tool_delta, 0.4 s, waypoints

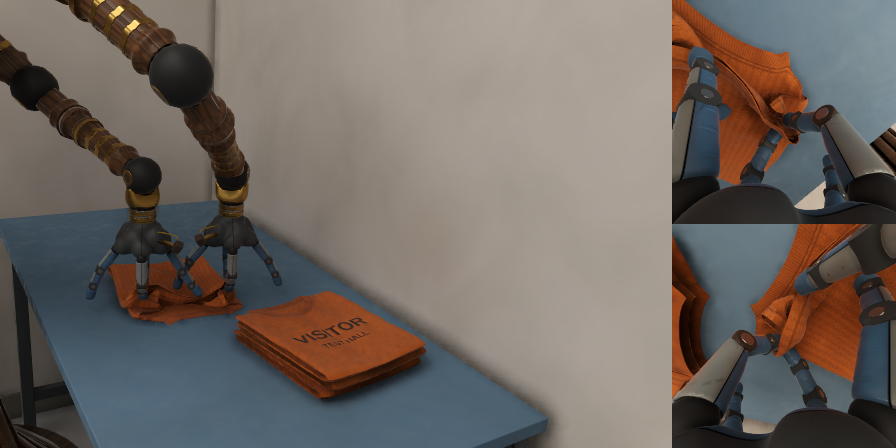R -218 636 1503, -1 100 3, -26 -3 97, 4, tips 0 -13 178, 122 0 174, 0 10 176, -123 0 174. L -401 636 1412, -1 100 3, 22 3 -98, 1, tips 0 10 174, 124 0 174, 0 -10 173, -116 0 177. Base. Camera 1489, 2 30 96, 100 -7 0

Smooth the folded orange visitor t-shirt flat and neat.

R503509511503500502503t500499501i516500490m500502502r485500490 L498492511497500498499t500482487i505500496m500528479r500500500 B500500500
